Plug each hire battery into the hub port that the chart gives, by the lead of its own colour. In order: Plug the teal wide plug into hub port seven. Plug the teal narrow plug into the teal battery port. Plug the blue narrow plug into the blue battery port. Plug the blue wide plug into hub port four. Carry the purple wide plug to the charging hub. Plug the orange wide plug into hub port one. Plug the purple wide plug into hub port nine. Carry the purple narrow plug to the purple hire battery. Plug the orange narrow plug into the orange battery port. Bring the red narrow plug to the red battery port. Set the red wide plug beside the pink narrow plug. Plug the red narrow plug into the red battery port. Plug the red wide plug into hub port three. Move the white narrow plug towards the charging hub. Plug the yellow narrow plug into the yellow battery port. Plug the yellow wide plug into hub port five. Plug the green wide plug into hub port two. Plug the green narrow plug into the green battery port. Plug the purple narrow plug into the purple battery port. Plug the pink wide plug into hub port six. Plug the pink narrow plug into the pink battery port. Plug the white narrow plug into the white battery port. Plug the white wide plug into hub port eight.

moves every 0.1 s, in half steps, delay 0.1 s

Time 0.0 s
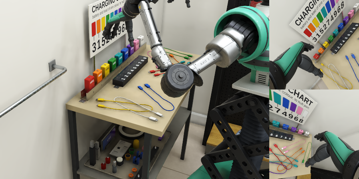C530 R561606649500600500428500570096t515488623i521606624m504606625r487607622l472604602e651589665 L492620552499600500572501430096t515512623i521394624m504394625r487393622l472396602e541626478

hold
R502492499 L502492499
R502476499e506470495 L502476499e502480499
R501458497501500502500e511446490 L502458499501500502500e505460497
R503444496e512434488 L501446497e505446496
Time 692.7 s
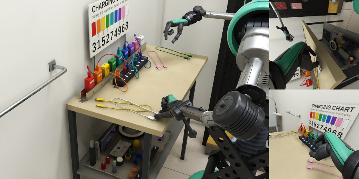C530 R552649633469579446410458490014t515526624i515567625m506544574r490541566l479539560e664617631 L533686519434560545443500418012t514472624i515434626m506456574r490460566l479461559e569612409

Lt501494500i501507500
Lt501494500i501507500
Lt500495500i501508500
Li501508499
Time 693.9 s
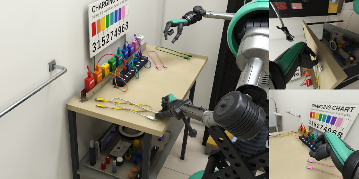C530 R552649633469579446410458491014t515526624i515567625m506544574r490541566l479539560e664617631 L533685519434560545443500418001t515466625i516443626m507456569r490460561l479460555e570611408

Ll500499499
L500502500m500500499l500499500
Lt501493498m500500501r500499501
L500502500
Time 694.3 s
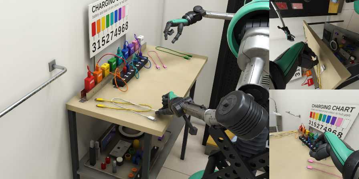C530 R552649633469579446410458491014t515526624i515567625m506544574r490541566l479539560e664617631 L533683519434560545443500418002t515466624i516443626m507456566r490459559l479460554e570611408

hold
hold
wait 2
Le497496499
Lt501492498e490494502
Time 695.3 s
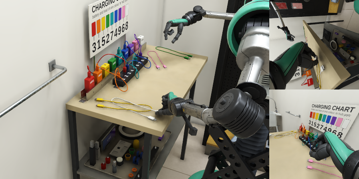C530 R552648633469579446410458491014t515526624i515567625m506544574r490541566l479539560e664617631 L533683519434560545443500418002t515466624i516442626m507456567r490458560l479459554e568610408

hold
Le494494501
hold
hold
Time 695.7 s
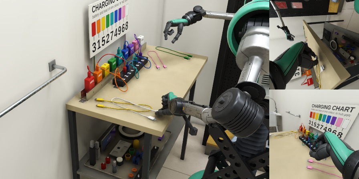C530 R552649633469579446410458491014t515526624i515567625m506544574r490541566l479539560e664617631 L533683519434560545443500418002t515466624i516442626m507456567r490458560l479459554e567609408

Le494496501
L500498500
Le495494498
Le494494501
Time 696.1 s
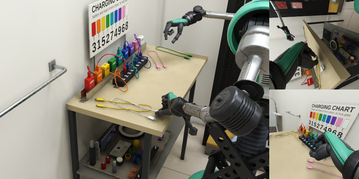C530 R552649633469579446410458491014t515526624i515567625m506544574r490541566l479539560e664617631 L533683519434560545443500418002t515466624i516442626m507456567r490458560l479459554e566608409

L500500500501500502500e495494498
L499496503500500500500e486492504
L501494506497498493500e467480510
L501492506494496487500
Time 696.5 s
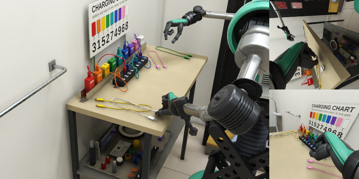C530 R552649633469579446410458491014t515526624i515567625m506544574r490541566l479539560e664617631 L533683519434560545443500418002t515466624i516442626m507456567r490458560l479459554e565607409

L500494504491496484500
L501494502488496483500
L499492503488494483500i501508498m500500499r499500499
L500494504488492483500
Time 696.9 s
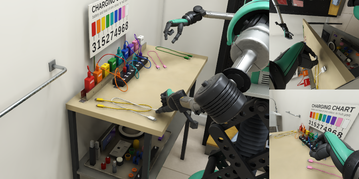C530 R552649633469579446410458491014t515526624i515567625m506544574r490541566l479539560e664617631 L533682520439568540445501416002t515466624i516442626m507456567r490458560l479459554e556601412

L501494513489488481500t502493499
L500494524490482483500
L497496538493472488500e471524534
L497498547496466495500
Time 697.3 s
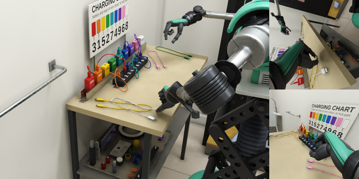C530 R552649633469579446410458490014t515526624i515567625m506544574r490541566l479539560e664617631 L533681522446579528454500411002t516466625i516443627m507456567r490458560l479459554e549598416

R500500500 L495498553500462500500t500491497
L495498553501462502500t501490497i502509497
L495500553501462502500t501489496i502511496m500500499r500499498l500500499
L494500551501462502500t501489497i502512496m500500498l500499498
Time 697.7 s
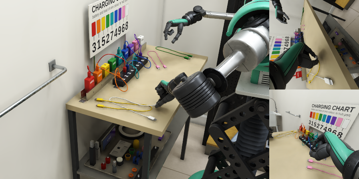C530 R552649633469579446410458490014t515526624i515567625m506544574r490541566l479539560e664617631 L532681532442581512479500402001t515466625i516442627m507456567r490458560l479459554e545608426

L492500552500462500500t501487496i502513495m500500497r500499497
L494500551500462500500t501486496i502514495l500499498
L494500551501462502500t501488497i502513496m500499498
L498500549501462502500t501487496i502514495e499546581
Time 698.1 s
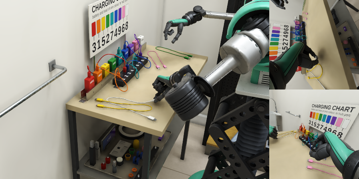C530 R552649633469579446410458490014t515526624i515567625m506544574r490541566l479539560e664617631 L531682541441581498503500400001t515466625i516443626m507456564r490457557l478458552e542621440

L501498548500462500500e502542584
L503498547500462500500e509540586
L507500545500462500500r500499499e516538585
L509500544501464502500
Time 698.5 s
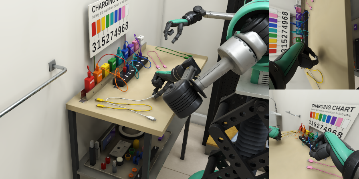C530 R552649633469579446410458490014t515526624i515567625m506544574r490541566l479539560e664617631 L531682552445581480534500406002t515466625i516443626m507455563r490457556l478458551e543630457

L509500544499464503500t501490497i501510497
L507498545498462501500t501493498i501507498m500501501r500500501
L507498545500462500500m500501502r500501502l501501502
L506498543500464500500t501492498m500501503
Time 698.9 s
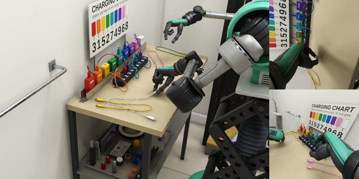C530 R552649633469579446410458490014t515526624i515567625m506544574r490541566l479539560e664617631 L532682561452581465559500419002t515466625i516442626m507455563r490457556l478458551e548636475

L508498542501464502500r500501502l501501502
L506500539501468502500
L505502526500478500500t501491497i502509497
L502508514500486500500t501492498i501508498e511494530
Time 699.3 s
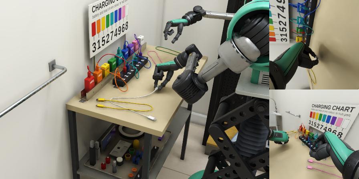C530 R552649633469579446410458490014t515526624i515567625m506544574r490541566l479539560e664617631 L534682569463581454578500437002t515466625i516442626m507456566r490458559l479459553e555638492

L502514510500490500500m500500501e503492523
L501516508e501492517
L502514504500498500500e497494508
L501508502e495494502
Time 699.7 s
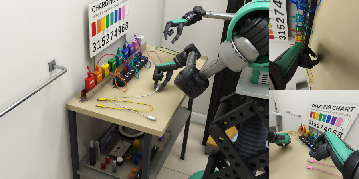C530 R552649633469579446410458490014t515526624i515567625m506544574r490541566l479539560e664617631 L535685572467581451583500444002t515466625i516442627m507456567r490458559l479459553e557637498

L500504500e496496500
hold
Lt501490497i502509497
Lt501489496i502511496m500500499r500500499
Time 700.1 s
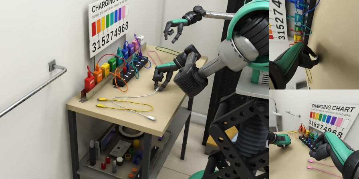C530 R552649633469579446410458490014t515526624i515567625m506544574r490541566l479539560e664617631 L535685572467581451583500444002t515466625i516442627m507456567r490458559l479459553e556636498

Lt500493498i501506498
L499500498t500499500i500501500m500500499r500499500
Lt500501500i500499500m500500501r500500501
Lt501502500i500499500m500500501
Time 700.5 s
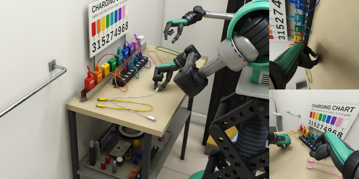C530 R552649633469579446410458491014t515526624i515567625m506544574r490541566l479539560e664617631 L535685572467581451583500444002t515466625i516442627m507456566r490458558l479459553e556636498

L500496500t501502500i500498500
L500486500t500502500i499497500
L500472500t500506500i499492499m500500502r500501502l500500502
L500458500t499507500i499491499r500500502l500501504
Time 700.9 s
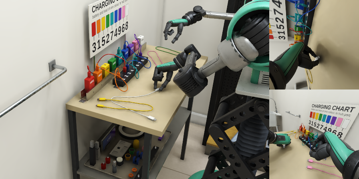C530 R552649633469579446410458491014t515526624i515567625m506544574r490541566l479539560e664617631 L535685572467581451583500444005t516469625i516440627m507456567r490458559l479459553e556636498

L500452500t500504499i500494499m499499503r500500503l500501504
L500460500m499500502r500500503l501501503
L500474500m500500502l501501502
L499488498m500500502r500500502
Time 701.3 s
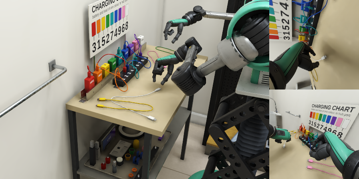C530 R552649633469579446410458491014t515526624i515567625m506544574r490541566l479539560e664617631 L535676572467581451583500444015t515474624i515432625m506455570r490459563l479461558e554634498

Lm500500502r500500502l500500501
Lm500500502
Lr500501501
Lm500500501r500501501
Lm500501501
hold
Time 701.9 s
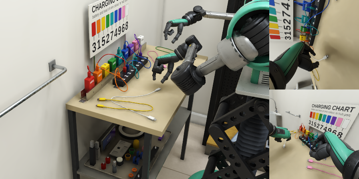C530 R552649633469579446410458491014t515526624i515567625m506544574r490541566l479539560e664617631 L535674572467581451583500444015t515474624i515432625m506456574r490460566l479461559e554634498

hold
R490500487502498499500t500501500 L495494489505502498500m500500501
R478500470504498500500t501507499i501495499m500500499r500500499l500500499 L487490475511504495500
R460498448508496499500t500501500i499499500m500499500r500499500l501500500 L473484453518508492500
R445498430510496498500t500505499i500495499m500500499r500500499 L463478436524512490500e460500389
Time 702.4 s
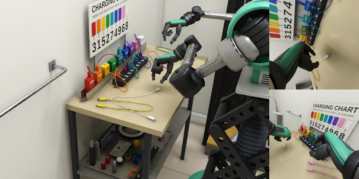C530 R549649629470580448410459489010t515530624i516565625m506544574r490541566l479539559e663617631 L533673569468584456581501442015t515474624i515432625m506457574r490460566l479461559e552634494

R435498417513494499500t499498501i499501501m500500501r500500501 L457474423528514485500e461492366
R432498410513494501500t500498501 L455474417530516484500e473484355
R430498411513494501500m500500501 L455474417530516484500e486474349
R430498411513494499500t500499500 L455472417531516486500e497460350
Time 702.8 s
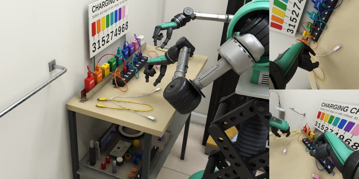C530 R536649612473584454410461481011t515529625i515566626m506543575r490540566l479539560e654619633 L524668554473594479575507434015t515474624i515432625m506457574r490460566l479461559e545633467

R430500411513494499500 L455472417530514484500
R432500410513494501500 L453474418532514484500
R436500410513492501500 L453474418532516484500
R446500412516492502500 L453476418531516486500
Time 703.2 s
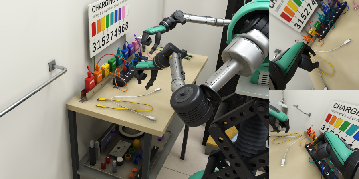C530 R521650594476589460411464473012t515528625i515566626m506543575r490540567l479539560e638624631 L515662537483598504568515428015t515474624i515432625m506457574r490460566l479461559e546623436

R468502412521490504500 L454476420531516486500
R491504414524486505500 L455476422530516484500
R509504431521488504500 L463478436527512486500
R515504450519490503500 L472484451520508491500
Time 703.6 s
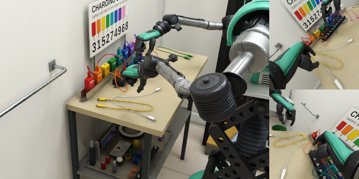C530 R516651576477593472415467460012t515528625i515566626m506543575r490540567l479539560e626627626 L506657522494596526561524425015t515474624i515432625m506457574r490460566l479461559e553603414

R516506458517490504500 L477490462516508491500
R515504460515490504500 L478488464516508491500
R514504461515490504500 L478490464516508491500
R511504460514490502500 L479490463515508494500
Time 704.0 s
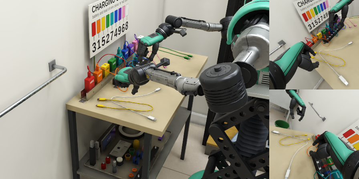C530 R519652567476595482418470450012t515528625i515566626m506543575r490540567l479539560e624628625 L501654514502593538559530425015t515474624i515432625m506457574r490460566l479461559e557593409

R509504461514492502500 L480490465515508494500
R510504463512492503500 L480488465515506494500
R508504459516488506500 L476486460518508492500
R498508451522484510500 L468482448522512490500
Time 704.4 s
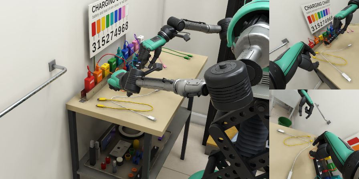C530 R520653560475596489422474443012t515528625i515566626m506543575r490540567l479539560e621629623 L497652507507589546557534425015t515474624i515432625m506457574r490460566l479461559e559590407

R486510443527480512500 L466480443526512489500
R472512442529480516500 L473484453520510491500
R465512445527478517500 L483490471513506494500
R465510450527478517500
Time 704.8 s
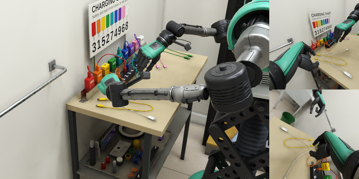C530 R516655548466594505434480427012t515528625i515566626m506543575r490540567l479539560e613630617 L491648496517579558553542427015t515474624i515432625m506457574r490460566l479461559e559591408

R460510454526478519500
R449512459524478520500
R435512466522478521500 L500500500
R419510475521476523500
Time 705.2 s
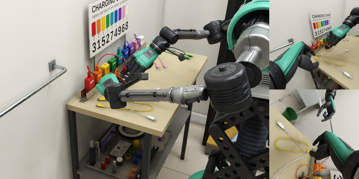C530 R506657539453587515449487415012t515528625i515566626m506543575r490540567l479539560e602630610 L491648495518578559553543427015t515474624i515432625m506457574r490460566l479461559e559592408

R409512481519476524500
R405512483519476524500
R409514483518476525500
R419518485514478522500
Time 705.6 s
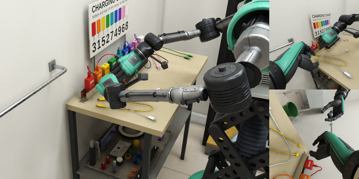C530 R486660535436575518467494406012t515528625i515566626m506543575r490540567l479539560e591624602 L491648495518579559553543427015t515474624i515432625m506457574r490460566l479461559e559592408

R437526491513484519500
R461538495508488514500
R482548499504492509500
R495552502502496505500
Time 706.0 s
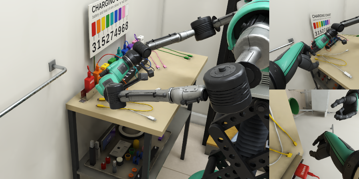C530 R474666533426565516478499402012t515528625i515566626m506543575r490540567l479539560e583620594 L491648495518578559553543427015t515474624i515432625m506457574r490460566l479461559e559592408

R501548502502496504500
R501536502
R500522500
hold
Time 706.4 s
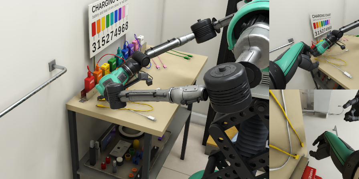C530 R474675533424563515481500402012t515528625i515566626m506543575r490540567l479539560e583622591 L491648495518579559553543427015t515474624i515432625m506457574r490460566l479461559e559592408

hold
hold
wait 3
R500500500501500502500
R502500499
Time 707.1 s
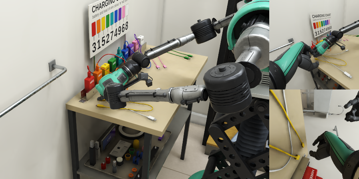C530 R474676533424563515480500402012t515528625i515566626m506543575r490540567l479539560e583622590 L491648495518578559553543427015t515474624i515432625m506457574r490460566l479461559e559592408

hold
hold
R500498500
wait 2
R500506500
R502516499
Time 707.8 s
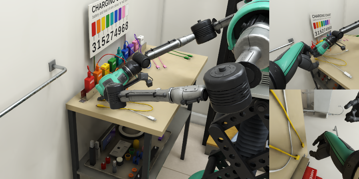C530 R474676533424563515481500402012t515528625i515566626m506543575r490540567l479539560e584622590 L491648495518578559553543427015t515474624i515432625m506457574r490460566l479461559e559592408

R503530497499502503500
R503538497
R501538497501502502500
R501530497501502502500
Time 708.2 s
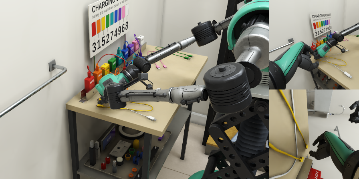C530 R474681533423562516480499402012t515528625i515566626m506543575r490540567l479539560e584624588 L491648495518578559553543427015t515474624i515432625m506457574r490460566l479461559e559592408

R502522499
R500518500
R500512500
R501508502
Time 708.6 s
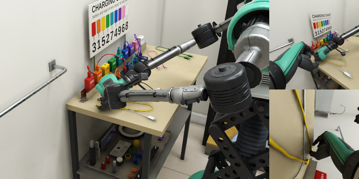C530 R474687532423561516479500402012t515528625i515566626m506543575r490540567l479539560e584625585 L491648495518578559553543427015t515474624i515432625m506457574r490460566l479461559e559592408

R501508502t501500500
hold
Rt502500500
hold
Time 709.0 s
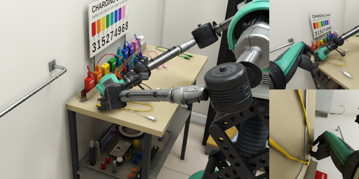C530 R474687532422561516479499402012t514528624i515565626m506543575r490540567l479539560e584625584 L491648495518579559553543427015t515474624i515432625m506457574r490460566l479461559e559592408

Rt502502500i501497500
Rt502506500i501494500
Rt501506500
Rt501506500i501493500
Rt501505500i501491499
Rt501505500i501491499
